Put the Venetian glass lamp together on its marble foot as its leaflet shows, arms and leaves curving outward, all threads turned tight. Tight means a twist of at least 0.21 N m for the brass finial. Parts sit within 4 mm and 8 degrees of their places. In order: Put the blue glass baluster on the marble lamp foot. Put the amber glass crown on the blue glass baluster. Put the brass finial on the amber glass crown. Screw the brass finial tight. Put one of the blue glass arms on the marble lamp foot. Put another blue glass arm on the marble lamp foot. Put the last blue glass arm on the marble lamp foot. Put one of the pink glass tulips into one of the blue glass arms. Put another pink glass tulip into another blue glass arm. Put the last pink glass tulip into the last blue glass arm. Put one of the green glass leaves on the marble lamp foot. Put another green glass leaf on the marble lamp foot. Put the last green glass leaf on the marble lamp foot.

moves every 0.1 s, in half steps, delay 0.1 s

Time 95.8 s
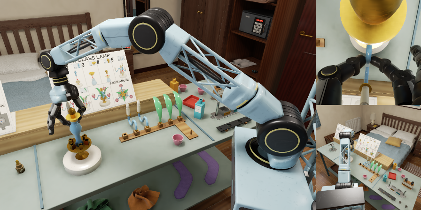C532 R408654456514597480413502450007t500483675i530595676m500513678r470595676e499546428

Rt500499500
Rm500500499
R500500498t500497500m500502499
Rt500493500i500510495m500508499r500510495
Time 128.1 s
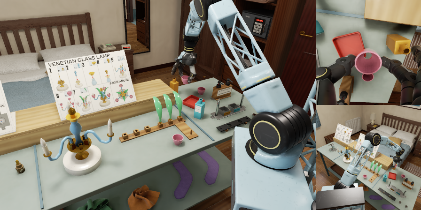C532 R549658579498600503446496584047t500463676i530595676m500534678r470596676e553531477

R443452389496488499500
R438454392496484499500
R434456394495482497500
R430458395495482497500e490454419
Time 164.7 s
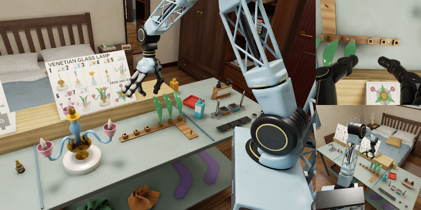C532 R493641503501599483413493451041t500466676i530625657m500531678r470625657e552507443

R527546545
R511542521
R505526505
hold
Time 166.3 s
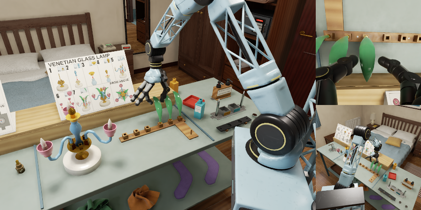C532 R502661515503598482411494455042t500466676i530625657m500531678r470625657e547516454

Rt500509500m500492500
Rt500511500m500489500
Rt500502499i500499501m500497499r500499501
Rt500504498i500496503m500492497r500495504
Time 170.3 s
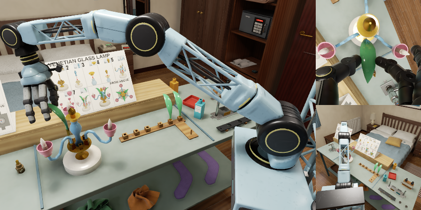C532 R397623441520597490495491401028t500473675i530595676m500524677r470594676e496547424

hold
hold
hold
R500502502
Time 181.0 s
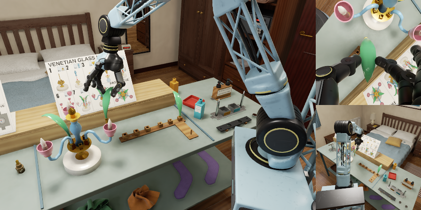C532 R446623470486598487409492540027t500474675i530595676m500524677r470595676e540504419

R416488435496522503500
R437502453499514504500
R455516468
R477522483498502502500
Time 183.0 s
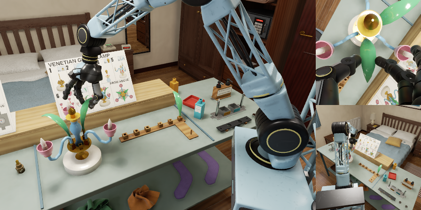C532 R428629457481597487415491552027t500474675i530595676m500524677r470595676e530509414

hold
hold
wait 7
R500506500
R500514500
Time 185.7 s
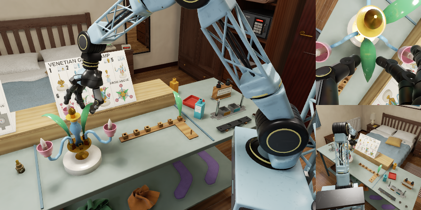C532 R428635457482597487415491552031t500472676i530595676m500526678r470595676e528511415

Rt500495500i500515492m500505500r500515492
Ri500520489r500517491
Ri500520488r500516490
R500496500i500515489r500515489
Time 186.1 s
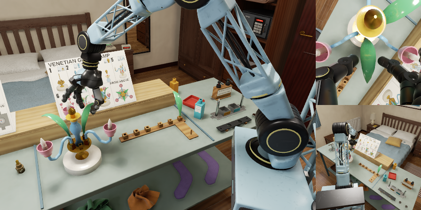C532 R428635457482598487415491552041t500467676i530611668m500531678r470609669e527511415

R504480501i500510492r500512491
R509460505r500509493
R513450508i500505496
R518454514
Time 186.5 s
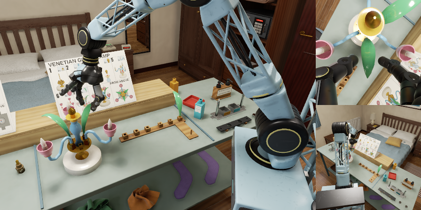C532 R429629458482598487415491552041t500466676i530623659m500531678r470623658e529510414

R534470527500498500500r500501499
R557484542500494500500
R579498559502484498500i500502498
R595508569502476498500
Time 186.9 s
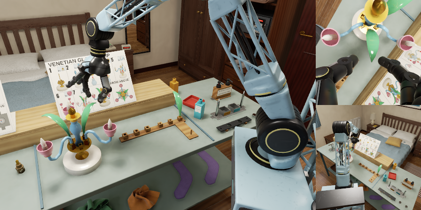C532 R438624464482597487413491549042t500466676i530623658m500531678r470624657e536506415

R600516574502470498500
R602518576504468497500
R602520576503468495500e524496529
R602522576503466495500e521500531
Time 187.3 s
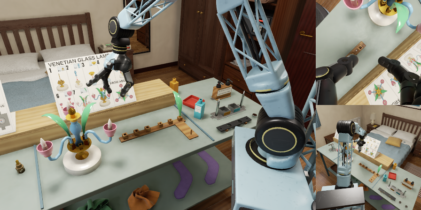C532 R459627480486598486405491529042t500466676i530623659m500531678r470625657e544503422

R600524576502466498500e522502537
R602524576502466498500
R602526574502468498500
R600526574501468496500
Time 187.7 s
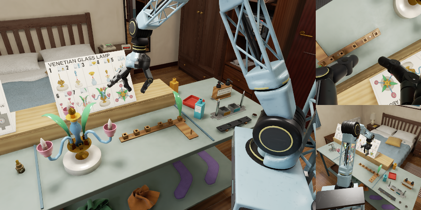C532 R480632496491598484400492504042t500466676i530623659m500531678r470625657e549503430

R602528574499466496500
R602530576500466498500
R602530574500466498500
R600530574500468498500
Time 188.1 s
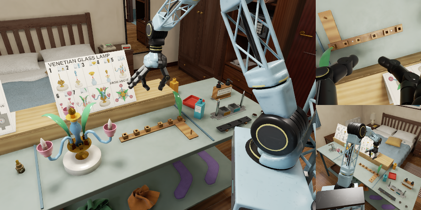C532 R502638512496598482402492479042t500466676i530623659m500531678r470625657e553505440

R597534573500468498500
R595536569500472498500
R583536559500480498500
R569536545502486498500
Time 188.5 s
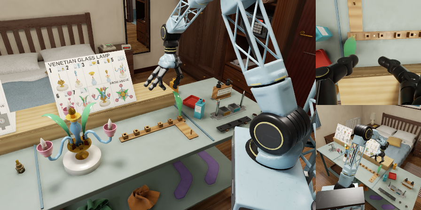C532 R522645527501598481409493459042t500466676i530623659m500531678r470625657e557509452

R546538528
R526540512502498500500
R510540503
R503540495e485514510
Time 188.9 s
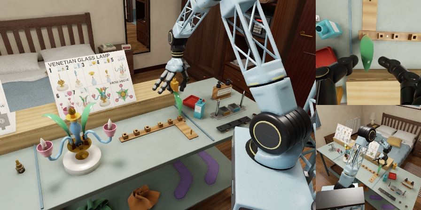C532 R530652532502598482411493454042t500466676i530623659m500531678r470625657e559513459

R501536492
R499528492
R499516496
hold
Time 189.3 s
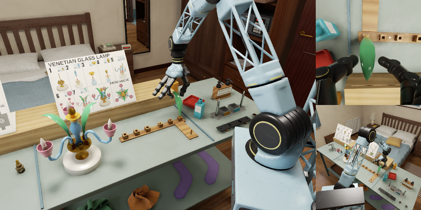C532 R531660531502598482411494454042t500466676i530623659m500531678r470625657e557515461

hold
hold
Rt500502500i500502498m500499500
Rt500505500m500495500
R500500500t500509500m500492500
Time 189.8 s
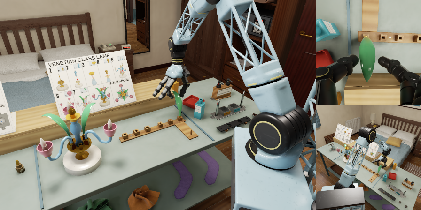C532 R531661531502598482411494454040t500467676i530622659m500531678r470625657e557516461

Rt500511500m500490500
Rt500502500m500498500
Rt500504498i500501499m500492497r500496503
Rt500507497i500497503m500485495r500493506
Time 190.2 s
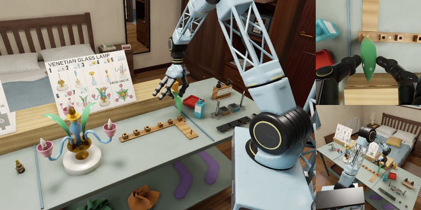C532 R531661531502598482411494454030t500473676i530622660m500526679r470625657e557516461

Rt500509496i500493506m500484494r500492506
Rt500511497i500491507m500484495r500492506
Ri500492506r500492506
R500496500t500511497i500494504r500492505
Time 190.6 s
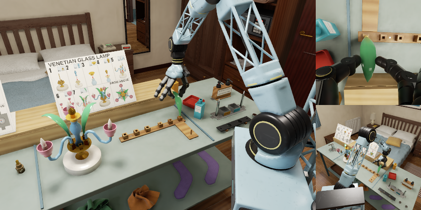C532 R531661531502598482411494454028t500473676i530615665m500524678r470616664e557516461

R500480500i500496503r500492505
R500462500i500495503r500492505
R502454498r500492505
R505454493i500498501r500492505
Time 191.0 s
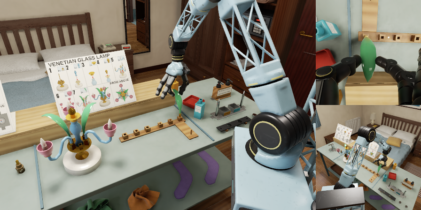C532 R531656531502598482411494454027t500474676i530607671m500525678r470605671e558514459

R516462473498502498500i500497502r500492504
R525468448500508498500
R526472415502520498500
R521470394505532495500
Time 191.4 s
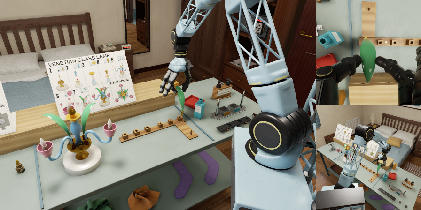C532 R534649525502598482410494457027t500474676i530604672m500525678r470597675e561508452

R509472383507546493500i500501499r500498501
R495472382507556491500
R484476389507560491500i500500499
R475478399505558493500i500497501
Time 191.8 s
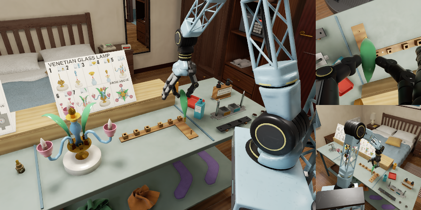C532 R535643499501599487400500492027t500474676i530604672m500525678r470595676e568497432

R470480407505556495500i500496502
R467480414505554495500i500494503
R464480416505552495500
R460480421506550497500
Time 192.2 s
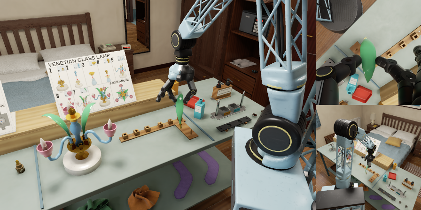C532 R529639480501600492405503532027t500474676i530599675m500525678r470594677e574491416

R457482425506548497500i500497501
R455482428504548497500
R451482428504548499500
R449484431504550499500
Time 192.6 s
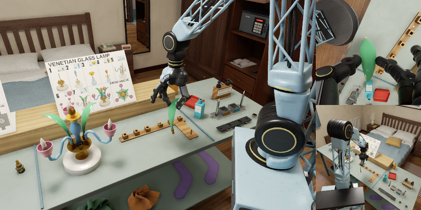C532 R521635466501600496420503560027t500474676i530595676m500525678r470594677e580488406

R448484433506550501500
R444484435506548501500
R440482436504550501500
R438482436505550503500
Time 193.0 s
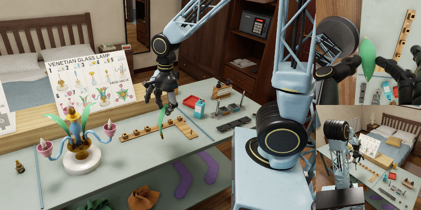C532 R509631450501600502450499587027t500474676i530595676m500525678r470594677e583488401

R435482439505552503500
R431482439505552503500
R425482442507554505500
R421484445507554505500
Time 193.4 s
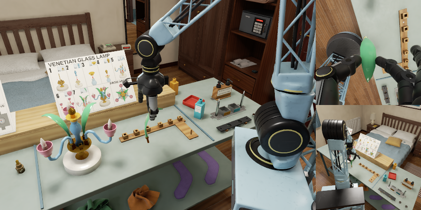C532 R495628437500600506486494599027t500474676i530595676m500525678r470594677e581488399

R419484445505556505500
R414484450505558507500
R406484453507560509500
R400482454507562509500
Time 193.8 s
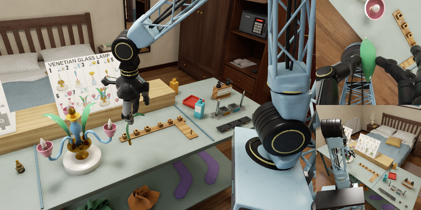C532 R477624426499599511528490595027t500474676i530595676m500525678r470594677e572489396

R391484461508564511500
R384486468508566513500e416526468
R378488479508564513500
R375492490506558513500
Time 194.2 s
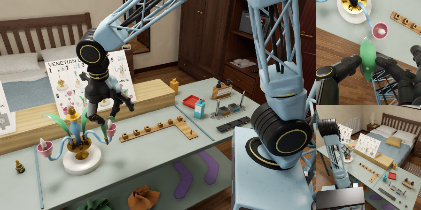C532 R457621419499599516565488575027t500474676i530595676m500525678r470594677e556494392

R386498506506546511500
R400504521503530510500
R425512525503516506500
R451520525501506504500
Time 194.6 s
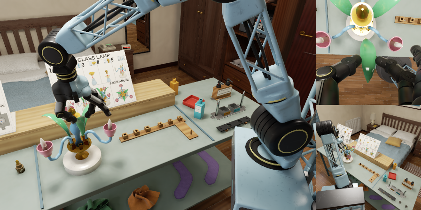C532 R431621420499598521588491547027t500474676i530595676m500525678r470594677e537503387

R474522518
R491522509
R500516502
hold
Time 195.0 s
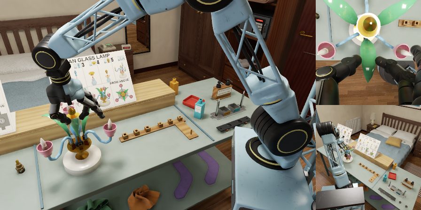C532 R426626423498598521588492546027t500474676i530595676m500525678r470594677e529507387

hold
hold
hold
R500504500502500500500
R502506500504500499500
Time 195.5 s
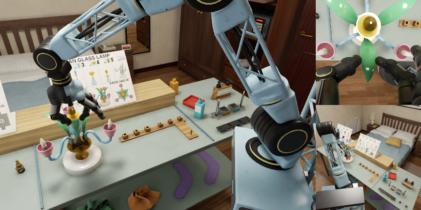C532 R426626423498598521588492546027t500474676i530595676m500525678r470594677e529507387

R502508498504500499500
R500506498
R500506502502500500500
R500506502
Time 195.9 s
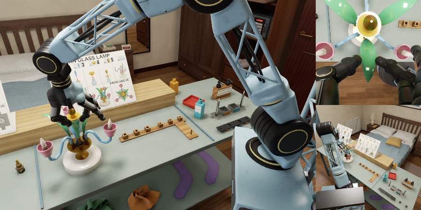C532 R426627423498597523588491546027t500474676i530595676m500525678r470594677e529508386

R502508500
R500506500
R500506502
R500504502
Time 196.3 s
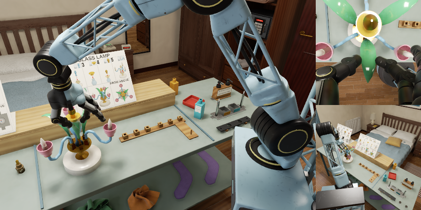C532 R426629423498597523588490546027t500474676i530595676m500525678r470594677e528508386

hold
R500500500
hold
hold
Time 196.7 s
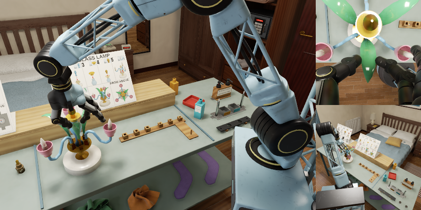C532 R426630423498597523588491546027t500474676i530595676m500525678r470594677e528509386

R500506500
R500514500
R500518500
R500518500
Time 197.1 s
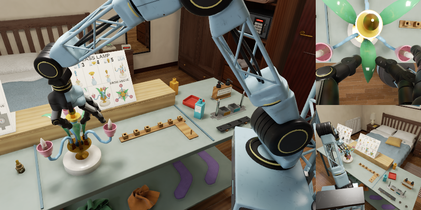C532 R426631423498597523588491546027t500474676i530595676m500525678r470594677e527509386

R502516500498498500500
R500514500
R500508500
hold
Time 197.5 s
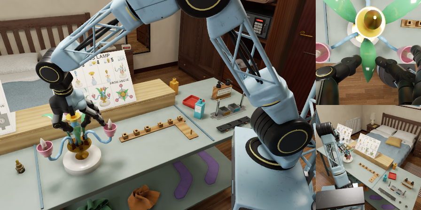C532 R426635423498597523588491547027t500474676i530595676m500525678r470594677e526510386

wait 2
Rt500508498m500487496
R500500500t500503499m500496499
Rt500499500m500501500
hold
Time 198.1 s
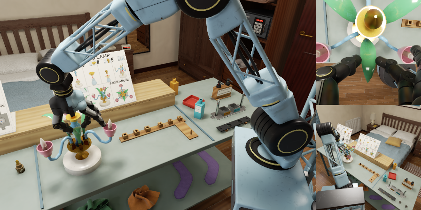C532 R426635423498597523588491547030t500473676i530595676m500526678r470594677e526510386

Rt500499500
Rt500499500m500501500
Rt500497500m500503500
R500496500t500493500i500510495m500506500r500510495
R501478496t500495500i500517491m500504500r500517491
R501456490i500517490r500517490
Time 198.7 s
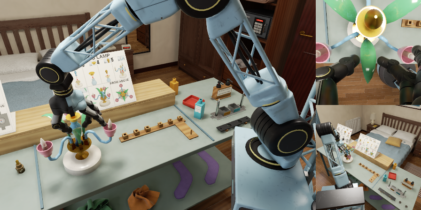C532 R426635423498597523588491547039t500468676i530600674m500531678r470600674e526510386

R502434486i500516489r500516489
R506420485i500514490r500514489
R520404485i500510492r500511492
R532394487i500506495
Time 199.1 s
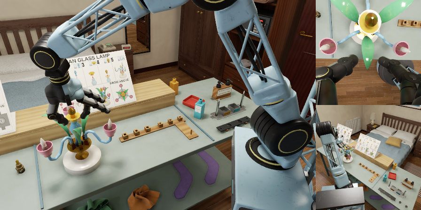C532 R426623420498597523588491547042t500467676i530619662m500532678r470618662e531506385

R541400492r500503498
R544416498r500501499
R536438501
R529458502r500501499
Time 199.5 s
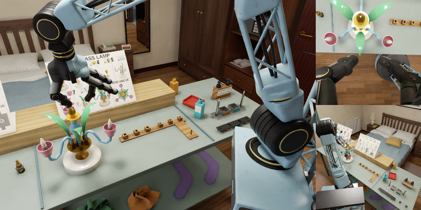C532 R435601418497597523588492547042t500467676i530625657m500532678r470623658e545499386

R516480502r500503497
hold
hold
hold
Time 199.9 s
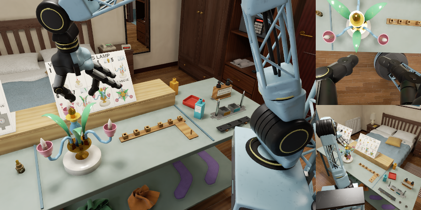C532 R438597418498597523588491547042t500467676i530625657m500532678r470622659e550496386

hold
hold
hold
hold
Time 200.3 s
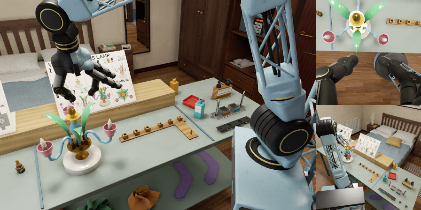C532 R438597418498597523588491547042t500467676i530625657m500532678r470622659e549496386

hold
hold
hold
hold
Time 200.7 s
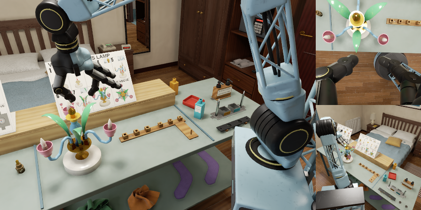C532 R438597418498597523588491547042t500467676i530625657m500532678r470622659e549497386

done
